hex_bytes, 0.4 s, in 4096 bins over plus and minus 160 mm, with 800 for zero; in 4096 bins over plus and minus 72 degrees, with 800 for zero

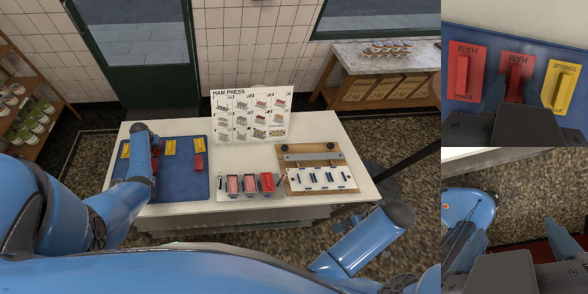R 490 762 127, 0 100 0, 100 0 5, 94. L -354 853 555, -2 97 26, 100 0 8, 30. Base. Camera 1744, 0 84 54, 100 0 0

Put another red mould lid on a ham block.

8008008008008008000007FD7FD805800800800EF9800800800
